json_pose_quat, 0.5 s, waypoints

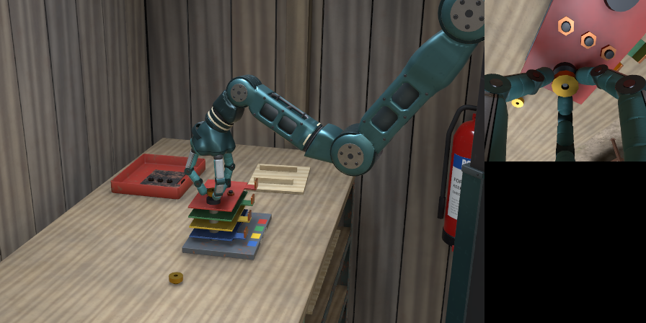R 394 -400 986, 0 -1 -100, -76 65 -1, 28, tips 0 -23 152, 19 11 152, -18 11 152. Base. Camera 1003 844 1555, -45 -82 -34, -88 48 0
{"arm": {"position": [0.394, -0.400, 0.986], "rotation": [0.000, 0.416, -0.909, 0.003], "gripper": 0.028, "thumb": [0.000, -0.023, 0.152], "index": [0.019, 0.011, 0.152], "middle": [-0.018, 0.011, 0.152]}, "base": [0.000, 0.000, 0.000]}

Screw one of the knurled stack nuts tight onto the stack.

{"arm": {"position": [0.394, -0.402, 0.985], "rotation": [-0.001, 0.743, -0.669, 0.001], "thumb": [0.000, -0.022, 0.152], "index": [0.019, 0.012, 0.152]}}
